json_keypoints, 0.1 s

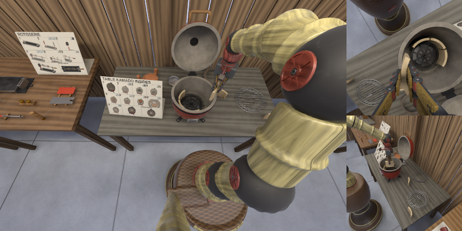R 493 -89 339, 0 -1 -100, 50 87 -1, 13. Base. Camera 38 187 937, 45 -3 -89, -6 -100 0
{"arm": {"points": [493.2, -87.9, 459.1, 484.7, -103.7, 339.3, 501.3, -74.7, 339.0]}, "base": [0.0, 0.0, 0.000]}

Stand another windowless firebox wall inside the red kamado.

{"arm": {"points": [500.0, -65.3, 417.6, 495.3, -74.3, 297.6, 506.3, -57.3, 297.6]}}
